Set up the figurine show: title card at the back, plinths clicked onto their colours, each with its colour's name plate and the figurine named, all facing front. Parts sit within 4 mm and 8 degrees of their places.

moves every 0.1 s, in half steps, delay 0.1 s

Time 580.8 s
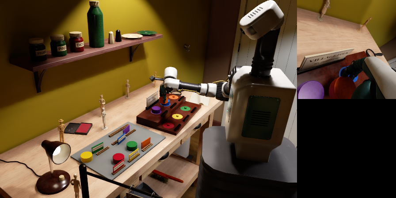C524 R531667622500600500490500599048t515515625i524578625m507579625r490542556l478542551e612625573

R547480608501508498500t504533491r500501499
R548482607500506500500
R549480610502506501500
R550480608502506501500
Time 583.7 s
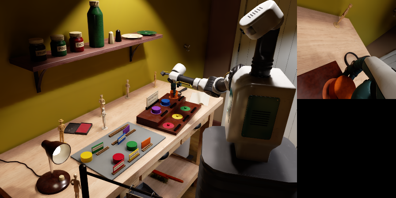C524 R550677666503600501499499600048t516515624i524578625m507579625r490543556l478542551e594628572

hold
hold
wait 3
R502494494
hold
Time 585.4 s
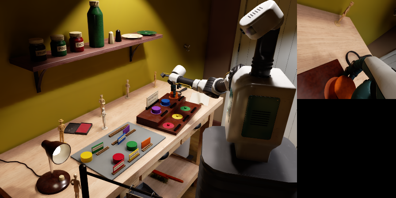C524 R550680666503600501499499600048t516515624i524578625m507579625r490543556l478542551e593629571

R501506496
R502506494
R504508495
R504512495
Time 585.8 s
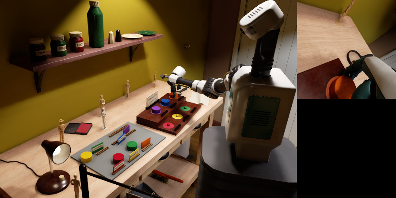C524 R550681666502600501499499600048t515515624i524578625m507579625r490543556l478542551e591630570

R502516494
R502520494
R502524494
R502528494
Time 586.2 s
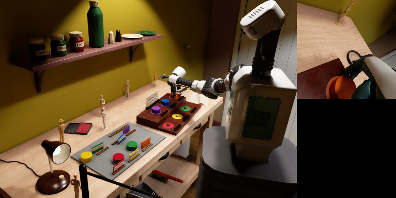C524 R550682666502600502499498600048t515515624i524578625m507578625r490543556l478542551e590630570

R502532494
R502536494
R502538494
hold
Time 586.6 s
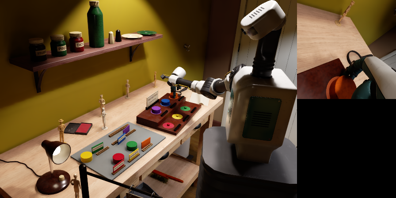C524 R550682666502600503498497600048t515514624i524577625m507578624r490543556l478542551e588629570

hold
hold
R503518492
R503504492
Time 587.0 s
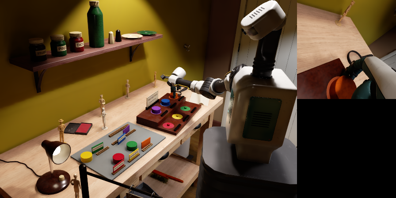C524 R550682666502600502499498600048t515514624i524577625m507577624r490543556l478542551e588629570

R503496492
R503490492
R503490492
hold
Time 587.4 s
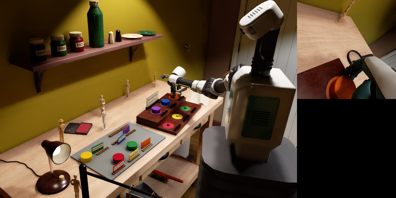C524 R550682666502600501499499600048t515514624i524577625m507578625r490543556l478542551e592630571

hold
Rt501517498i499492499m499492498
R502492494t500499500i500499500m500499500
Rt500497500i500502500m500502500
Rt500496500i500504500m500504500
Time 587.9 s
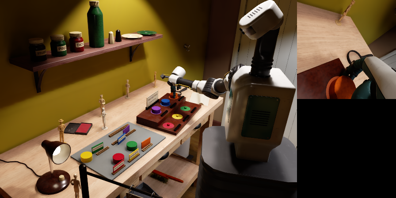C524 R550682666503600501499499600052t515512624i524579625m507580625r490543556l478542551e592630571

Rt500490500i500510500m500510500r500499502l500499501
Rt500492500i499510500m500510500r500497503l500500503
Rt500496500i499505500m500505500r500498506l500499504
Rr500499504
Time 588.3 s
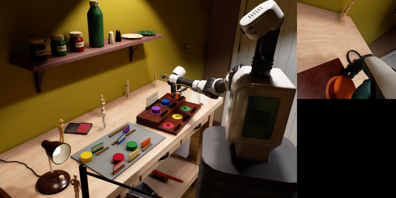C524 R550681666503600501499499600070t515504624i524589625m507589625r490540559l478541554e592630571

Rt500501500m500498500r500500503l501498505
Rt500501500i500499500r500500502l501498503
Rr500500502l501499503
Rr500500502
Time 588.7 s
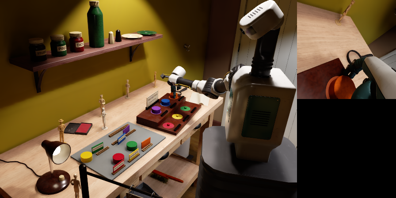C524 R550681666503600501499499600068t515505624i523588625m507588625r490540563l479539558e592630571

R502488494r500500502l500500502
R502474494r500500502l500500501
R497458485502496501500r500500502
R484446462502490501500
R469450432500480500500
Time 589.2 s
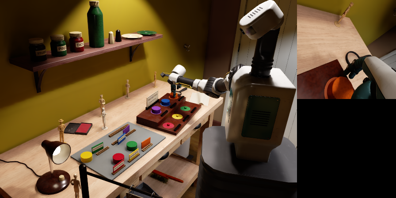C524 R549677665502600502497498600067t515505624i523588625m507588625r490540566l478539560e599628572

R456464404500472500500
R448480388500468500500
R443490381497466500500
R442494380497466500500
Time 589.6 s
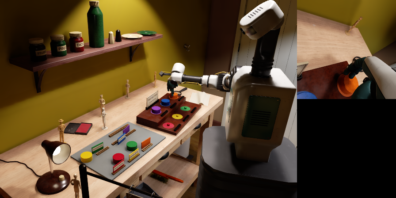C524 R541671647502600503480497598067t515505624i523588625m507588625r490540566l478539560e614618576

R442494383497466500500
R443494381497466500500
R444494384496466502500
R444494384499466502500
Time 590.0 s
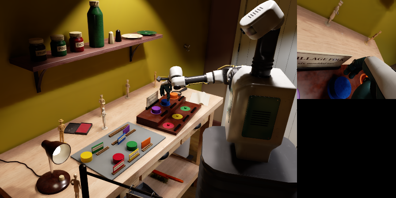C524 R530670625502600502458499591067t515505624i523588625m507588625r490540566l478539560e618613577

R442494386499468502500
R441494385499468502500
R441494385497466500500
R441496385498466499500
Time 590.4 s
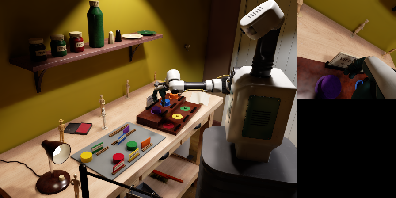C524 R519670603500600502440499580067t515505624i523588625m507588625r490540566l478539560e613634568

R442496386500468500500
R442496383499468502500
R442494383499466502500
R442494386498466499500
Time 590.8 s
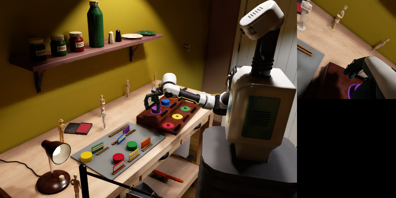C524 R508669581500600501424499565067t515505624i523588625m507588625r490540566l478539560e598654550

R442496386498466499500
R442496386500468500500
R442496383500466500500
R445494388500468500500
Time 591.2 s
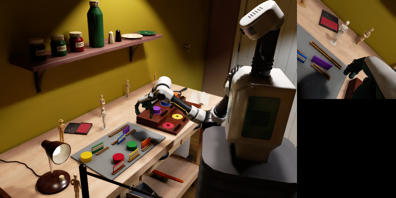C524 R497669560499600501411499546067t515505624i523588625m507588625r490540566l478539560e581664526

R452494399498472499500
R463496420499478502500
R473496443499484502500
R484496465500490500500
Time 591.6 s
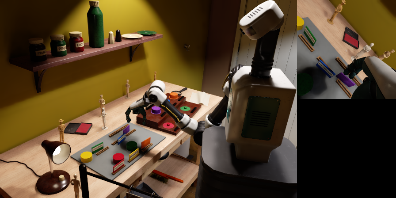C524 R488668542499600501405499530067t515505624i523588625m507588625r490540566l478539560e571665509

hold
R499498494500498500500
R501498498
hold
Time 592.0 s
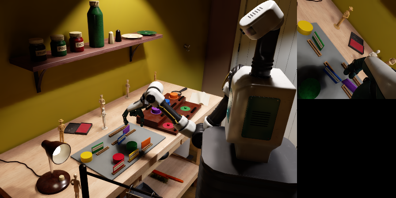C524 R487668539500600501404499527067t515505624i523588625m507588625r490540566l478539560e570665507

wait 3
R501498498
hold
hold
B499499504
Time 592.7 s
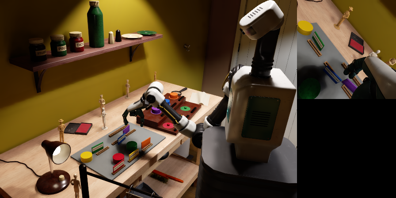C524 R487668539499600501404499527067t515505624i523588625m507588625r490540566l478539560e570665508

R500498497 B498497515
B496494531
B493490547
R503496500 B491487559
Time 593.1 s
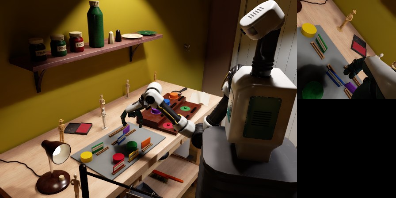C524 R483669534499600501402499521067t515505624i523588625m507588625r490540566l478539560e568665507

B490486568
B490485571
B490485571
B491486566
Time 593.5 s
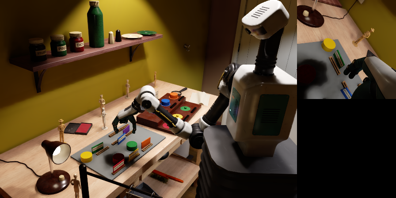C524 R475668515499600500400499501067t515505624i523588625m507588625r490540566l478539560e563665506

B493489557
B494491544
B496494529
B498497512
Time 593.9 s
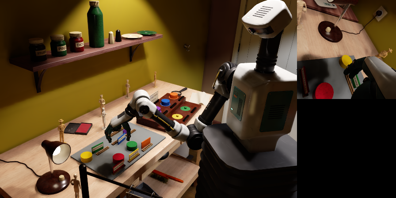C524 R470668500499600500401499486067t515505624i523588625m507588625r490540566l478539560e559665504

hold
hold
hold
hold
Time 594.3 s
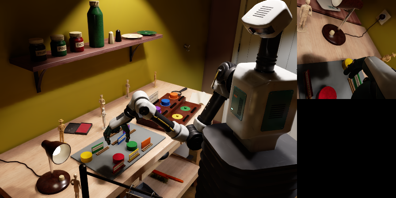C524 R470668499499600500401499485067t515505624i523588625m507588625r490540566l478539560e559665504

hold
R503506500500494500500
R503516500500488500500
R503532500500478500500
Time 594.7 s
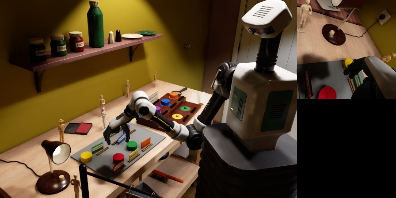C524 R470669499499600500402499483067t515505624i523588625m507588625r490540566l478539560e560665506

R502542501500472500500
R502548501500466500500
R502550501500464500500
R502552501500464500500
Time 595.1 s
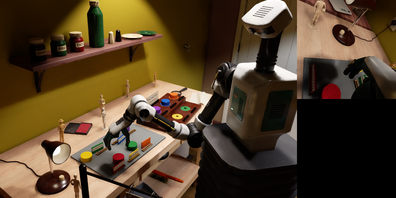C524 R470678499499600500407500464067t515505624i523588625m507588625r490540566l478539560e562666514

R502550501500466500500
R502548501500474500500
R501544498500482500500
R501534498
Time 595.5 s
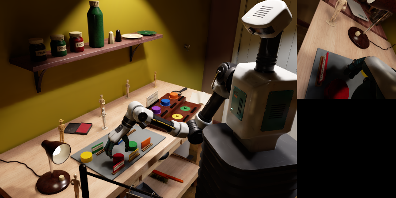C524 R470688500500600501416500446067t515505624i523588625m507588625r490540566l478539560e564666520

R502522497500496500500
R502510497
hold
R501498498
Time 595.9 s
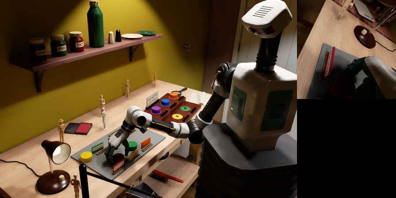C524 R470693500500600500418500443067t515505624i523588625m507588625r490540566l478539560e565667520

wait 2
Rt500506500i500495500m500495500
hold
Rt500506500i500495500m500495500
Rt500505500i500495500m500495500
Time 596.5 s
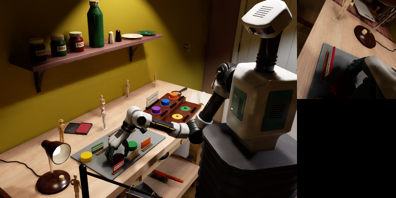C524 R470693500500600500418500443057t515511624i523583625m507583625r490540566l478539560e565667520

Rt500505500i500495500m500495500
Rt500504500i500495500m500495500
Rt500500501i500499500m500499500
Rt500512499i500495500m500495499r500500499l501500499
Rt501525496i499490499m499489497r500500497l501500497
Rt502533492i499485498m499485496
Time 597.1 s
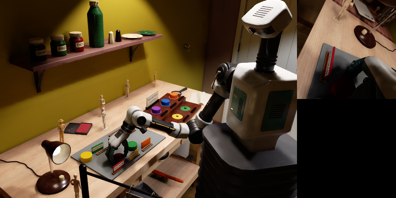C524 R470693500500600500418500443050t515514625i524579626m507579626r490540566l479539559e565667520

Ri499485497r500500497l501500497
Rt503532492i499483497m500482495r500500497l501500497
hold
Ri498483497r500500497l500500498
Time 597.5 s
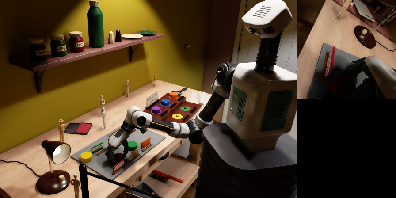C524 R470693500500600500418500443048t515515624i524578625m506579625r490540562l479539555e565667520

Rr500500497l500500498
hold
R501490498r500501498l500501498
R501480498
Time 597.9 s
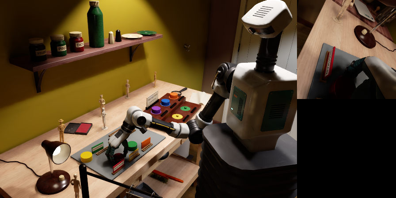C524 R470692500500600500418500443048t515515625i524578625m507579625r490540558l479540553e565667520

R503456500499494502500
R502430501499484502500r499501499l500501499
R507412521500474500500
R514412554500468500500
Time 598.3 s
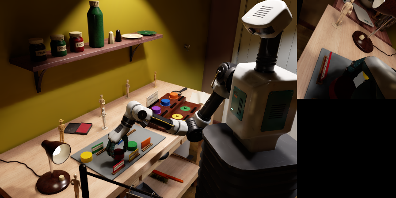C524 R470682501499600500423499436048t515515625i524578625m507579625r490541557l478541551e560664525

R526428587500466500500r500501499l500501499
R531448606500464500500
R536464615500464497500
R537472618500462497500t503533491r500502499
